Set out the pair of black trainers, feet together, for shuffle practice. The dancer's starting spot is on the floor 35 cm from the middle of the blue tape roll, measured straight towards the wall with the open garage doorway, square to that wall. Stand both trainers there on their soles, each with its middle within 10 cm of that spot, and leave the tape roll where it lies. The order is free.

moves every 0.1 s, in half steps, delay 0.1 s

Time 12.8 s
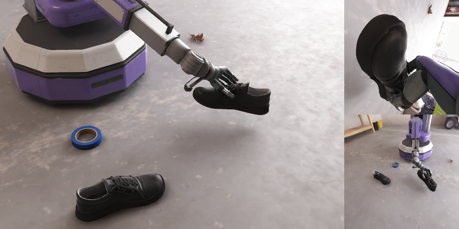C537 R554739604577559476509528596059t516510623i522586623m504582623r488579620l472580607e499689605

R393498530501466502500t499512498i499486499m500497499r500498500l500499500
R391500530500466500500r500496500l500497500
R391502530500464500500
R391502530501464502500
R393502530501464502500
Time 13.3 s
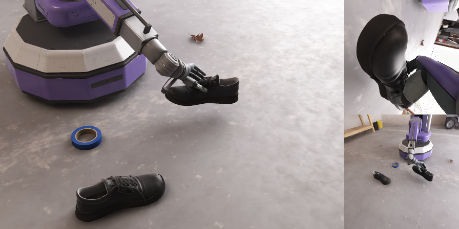C537 R527739614581558500480528594056t516511622i522585623m504580622r488576620l472577607e479689605

R393506530499464503500
R393510531499464503500r500498499
R397512530501466502500
R397516530501466502500
R402524527501468502500
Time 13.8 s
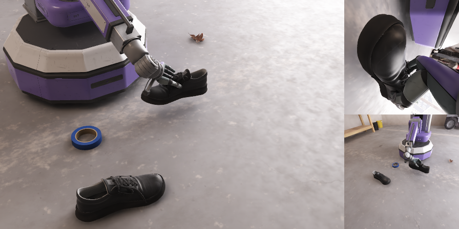C537 R500742623577558525453528584054t516513622i522584623m504580622r488576619l472577607e464689606

R412534525499470503500
R434542519499478503500
R461550511501486502500
R484548503t498508499i499487500r500499500
R494542501
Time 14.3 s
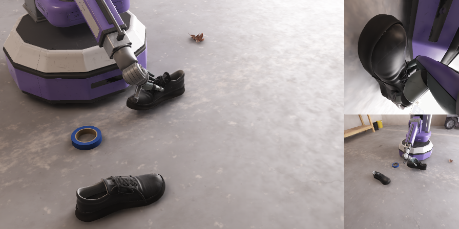C537 R483752628571558539438527573053t516513622i522584623m504580622r488576619l472577607e454697608

R498526501498498501500
R500512500
hold
hold
hold
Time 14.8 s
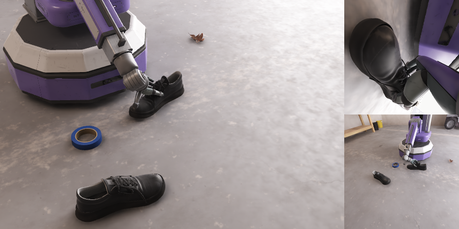C537 R483757628571559539437528572053t514513622i522582623m504579622r488575619l472577607e454702607

hold
hold
R500500500
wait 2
Rt502509498i499490499
Rt502512498i499487499m500497500
Rl500497501
R500500500t501505499i499493500m500499500l500499501
Rt500499500i500500501m500502500r500499500l500501500
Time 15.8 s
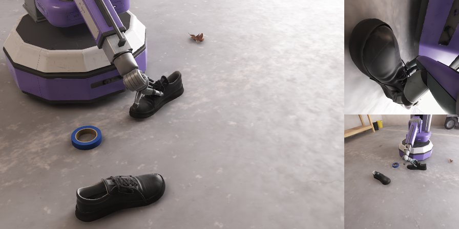C537 R483757629571559539437528572050t514514622i521581623m504577622r488576619l472576607e455702608

Ri500501500m500503500r500501500l500502499
Rt500498500m500503500
Rt500498500i500500499m500503500r500501500l500502499
Ri500501499r500501500l500503499
Rt501495500i500504499m500505500r500505500l501505499
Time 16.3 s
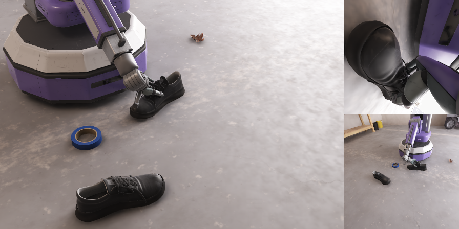C537 R483757628571559539437528572056t513512622i522584623m504581622r487577619l472577607e455702608

Rt501491500i499507499m500508501r500512500l500508498
Rt501489500i499511498m500511501r500516500l500511497
Rt501490500i499514497m500512501l500509497
Rt501493500i499514496m500510500r500508500l500511496
Ri500505499r500506500
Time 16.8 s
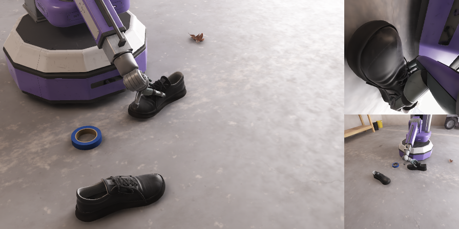C537 R483757628571559539437528572080t515500622i521596621m504593623r487593619l473589604e455702608

Ri500498501r500505500l499506497
hold
hold
hold
R500468500497500497500t500498500i501502500m500503500r500502500l500501499
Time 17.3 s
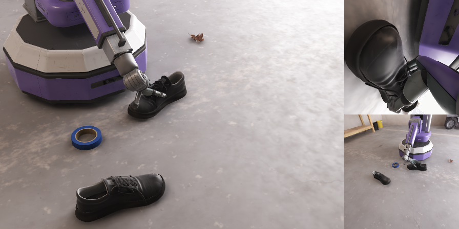C537 R483757629570559539437528572088t515496622i521599621m504599623r487600619l472598600e455702608

R502434499492500493500t500494500i501505499m500506500r500504501l500504498
R504412494486502489500r500503501
R512412483485504487500r500502500
R527420459484508485500r500502499
R540432438483514482500
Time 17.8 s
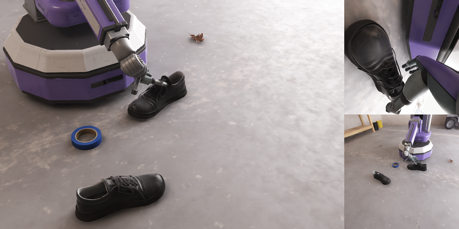C537 R484742627574558533439537570093t515490622i522603619m504605623r487604620l472602598e452687611

R544446427483522482500
R543458425486530480500
R535470429488534479500
R528478432491536480500
R524484438494538483500
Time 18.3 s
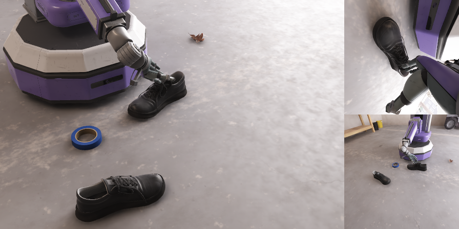C537 R494729609587549510461555574093t515490622i522603619m504605623r487606619l472602598e451677605

R522490442497538484500
R519496445497538484500
R515500447498538486500
R514502449500540485500
R515502451500540487500
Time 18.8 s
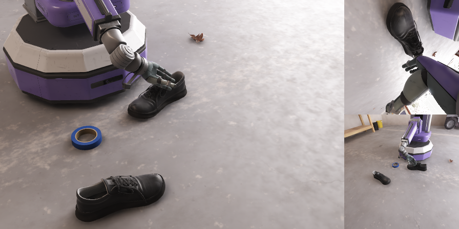C537 R500726593591536480494560579093t515490622i522603619m504605623r487606619l472602598e446678603

R513502452500540487500
R512502455503540488500
R509502456503538488500
R509502458504538489500
R508502459504538489500
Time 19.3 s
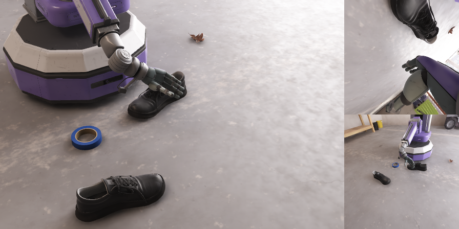C537 R503726580582527450527558577093t515490622i522603619m504605623r487606619l472602598e445682604

R505500463506538489500
R502500462506540489500
R500500462506540489500
R499500465507538490500
R498500466508538490500
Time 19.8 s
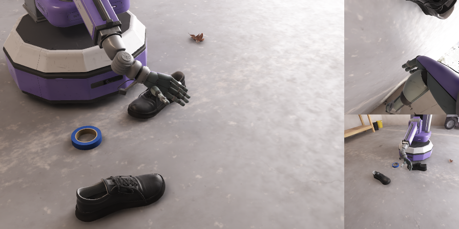C537 R503726569563523426557551565093t515490622i522603619m504605623r487606619l472602598e446685607

R494500468509538491500
R490500469509538491500
R488500470509538491500
R486498474509538491500
R483498473509538491500
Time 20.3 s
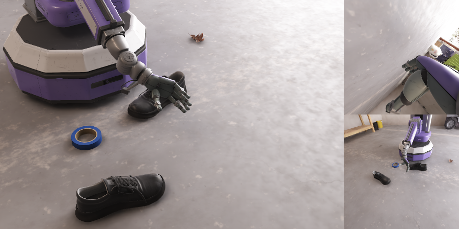C537 R500726560538525411579541545093t515490622i522603619m504605623r487606619l472602598e449686610

R479498474510538493500
R478498475510538493500
R474496477512538492500
R471496476512536492500
R470494474512538492500
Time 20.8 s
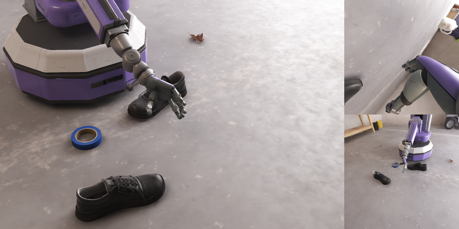C537 R494726553508533406593532519093t515490622i522603619m504605623r487606619l472602598e452686611

R476494467511538491500
R482494460511536491500
R486496451511536491500
R487496449511538491500
R488494446511536491500
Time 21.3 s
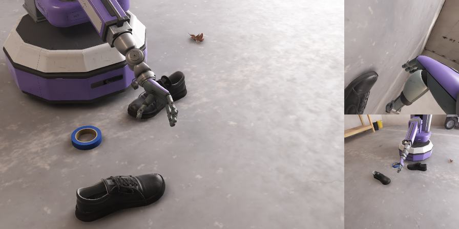C537 R487726544481543412597523491093t515490622i522603619m504605623r487606619l472602598e456684607

R487494444511536491500
R486496445513536490500
R487496447513536490500
R484494446513536490500
R482494447513536490500
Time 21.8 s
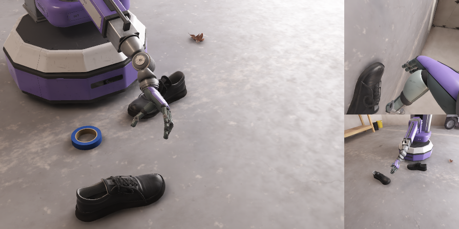C537 R482726531459555427591517462093t515490622i522603619m504605623r487606619l472602598e464681595

R480496447515534489500
R480496447515534489500
R480496447515534489500
R478494448515534489500
R477496449517534490500
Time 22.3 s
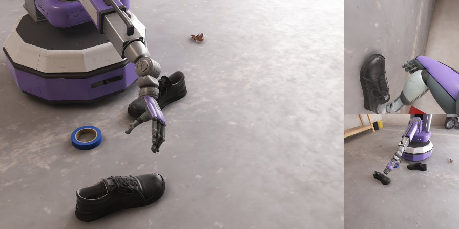C537 R476726518446568450577516438093t515490622i522603619m504605623r487606619l472602598e468677578

R476496447517532490500
R474498448517532490500
R475498450516532488500
R475500454517530490500
R476502458517526490500
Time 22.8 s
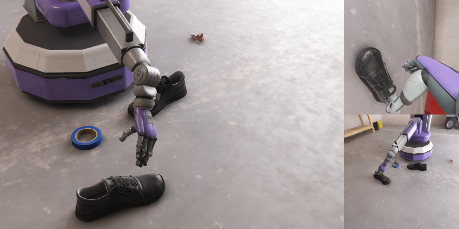C537 R470726506442579479557520421093t515490622i522603619m504605623r487606619l472602598e469673558

R478506462516524492500
R481508469513520494500
R487506482507512497500
hold
R500498500
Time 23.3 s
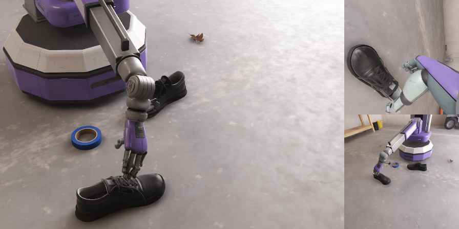C537 R465728498446584500543527414093t515490622i522603619m504605623r487606619l472602598e467671543

hold
hold
R493522494t500504500i499497501m500497500r500496500l500498501
R485548491t500504501i499498501m500499500l500497502
R480566489t500509501i500496501m500498500l500498501
R482570489t500501500i500499501m500498500
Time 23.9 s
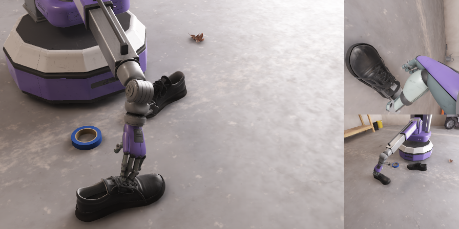C537 R463733497446584500543528414093t515493622i521602620m504603623r487602619l472600599e466676542

R488570492t500501500i500499500m500499500
R493564494t500504500i500497501m500498500
R497556499t500498499i500501500m500499500
R498546501501498497500t500501500i500501500m500499500
R498536501t500496499
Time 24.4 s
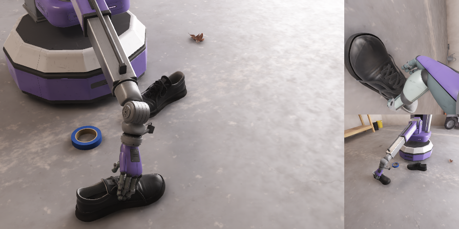C537 R460750495445584500543528414087t515498623i521599621m504601623r487602619l472599600e464691539

R500526500500500500500
R500516500
hold
hold
hold
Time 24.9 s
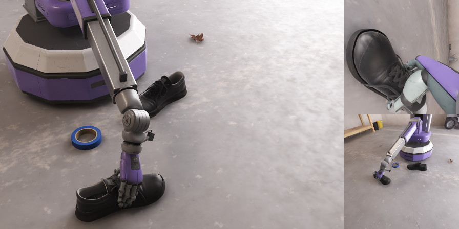C537 R460757495446584500543528414092t515494622i521600620m504601623r487602619l472599600e464696539

hold
hold
R500496500
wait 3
Rt500504500i500497501m500497500r500496500l500498501
Rt500507500i500494502m500493500r500492500l500495502
Rt500510500i500491502m500490500r500490500l500493503
Rt500511500i500490502m500489500r500489500
